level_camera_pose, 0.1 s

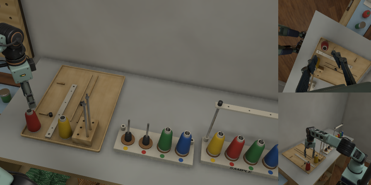R -365 831 753, 1 100 0, -50 1 86, 62. Base. Camera 1028, 4 72 69, 100 -6 0
R409708438501600500450501586062 B500500500

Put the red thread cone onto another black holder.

R405715438500600499450501586062
